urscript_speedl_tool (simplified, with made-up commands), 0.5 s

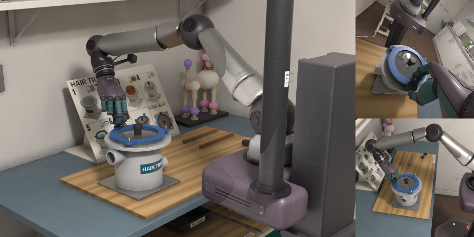R -183 489 1573, 0 100 1, 43 1 -90, 21, tips 15 28 124, 23 65 125, 6 63 124, -9 40 61, -21 40 55. Base. Camera 685, 0 29 96, 100 0 0

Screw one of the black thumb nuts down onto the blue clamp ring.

speedl(in_tool([-0.001, -0.002, 0.000, 0.00, -0.01, 2.00]), a=5)
rq_move(238)
set_thumb([0.001, 0.002, 0.000])
set_index([0.000, 0.000, 0.000])
set_middle([0.000, 0.000, 0.000])
set_ring([-0.001, 0.001, -0.006])
set_little([-0.001, 0.001, -0.005])
set_base([0.000, 0.000, 0.000])
